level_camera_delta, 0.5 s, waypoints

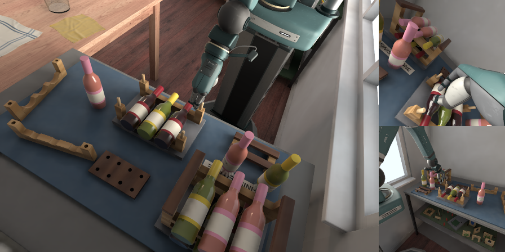R 89 459 418, -5 100 5, -49 2 -87, 5, tips 15 32 124, 16 62 126, 6 44 74. Base. Camera 1427, 11 81 58, 99 -13 0

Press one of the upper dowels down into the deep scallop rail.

R451505410507509488499t500500500i500500500m500500500 B500500500
